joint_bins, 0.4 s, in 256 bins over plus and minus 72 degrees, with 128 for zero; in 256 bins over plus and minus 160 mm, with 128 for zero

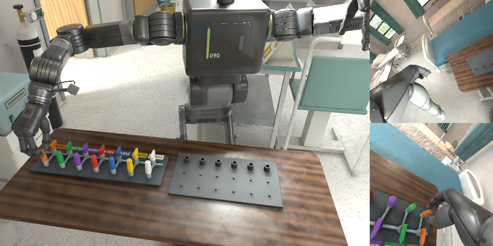R joints 126 104 -121 104 -117 61 -146, 381 -586 937, 0 0 -100, 90 -44 1, 12, tips 15 33 125, 24 60 125, 6 60 125, -10 43 56, -22 42 51. L joints 120 65 -64 121 95 -107 56, 352 267 1226, 0 0 -100, -100 0 0, 96, tips 15 12 123, 21 -106 124, 4 -106 125, -13 -107 122, -28 -104 102. Torso joints 284. Base. Camera 1052 -239 1476, -82 8 -57, 9 100 0

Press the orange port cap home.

128 123 131 122 133 130 125 85 128 121 128 128 136 128 128 135 128 128 126 134 128 127 132 128 128 128 128 128 128 128 255 128 128 128 128 128 128 128 128 128 128 128 128 128 128 128 128 128 128 128
